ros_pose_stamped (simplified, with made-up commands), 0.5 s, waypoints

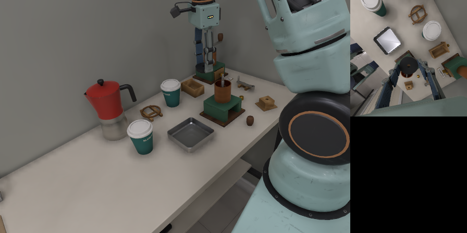R 417 -289 216, 1 1 -100, 84 -54 0, 58. Base. Camera 29 334 543, 53 -61 -59, -80 -60 -10
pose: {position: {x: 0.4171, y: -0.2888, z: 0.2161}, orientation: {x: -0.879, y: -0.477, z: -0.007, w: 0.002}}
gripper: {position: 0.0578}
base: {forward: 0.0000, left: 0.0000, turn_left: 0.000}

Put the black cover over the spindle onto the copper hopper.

pose: {position: {x: 0.3670, y: -0.3268, z: 0.2166}, orientation: {x: -0.751, y: -0.660, z: -0.004, w: 0.005}}
gripper: {position: 0.0481}
